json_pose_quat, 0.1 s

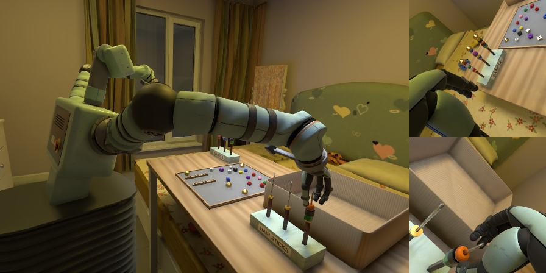R 392 -684 945, 0 0 -100, 97 -23 0, 32, tips 13 17 104, 18 61 106, 3 62 106. L 530 240 1078, 0 0 -100, -77 64 0, 81, tips 13 10 103, 18 -89 104, 3 -90 105. Base. Camera -140 -858 1209, 66 71 -23, 74 -67 5
{"right": {"position": [0.392, -0.684, 0.945], "rotation": [0.000, -0.786, -0.618, 0.002], "gripper": 0.032, "thumb": [0.013, 0.017, 0.104], "index": [0.018, 0.061, 0.106], "middle": [0.003, 0.062, 0.106]}, "left": {"position": [0.530, 0.240, 1.078], "rotation": [0.000, 0.424, -0.905, 0.001], "gripper": 0.081, "thumb": [0.013, 0.010, 0.103], "index": [0.018, -0.089, 0.104], "middle": [0.003, -0.090, 0.105]}, "base": [0.000, 0.000, 0.000]}

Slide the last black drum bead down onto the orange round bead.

{"right": {"position": [0.393, -0.682, 0.985], "rotation": [-0.001, -0.786, -0.619, 0.002], "gripper": 0.034, "thumb": [0.013, 0.016, 0.104]}}
